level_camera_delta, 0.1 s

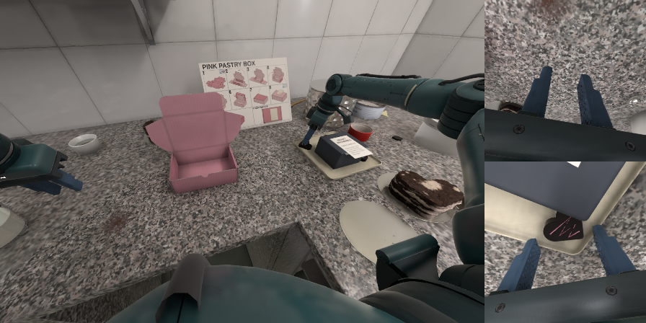R 268 364 553, -17 98 10, -55 0 -84, 62. L -383 274 222, -9 94 33, -97 0 -26, 31. Base. Head -15 42. Camera 413, 0 67 74, 100 0 0

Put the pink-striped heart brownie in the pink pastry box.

R500501501500499500500 B500500500 E499500
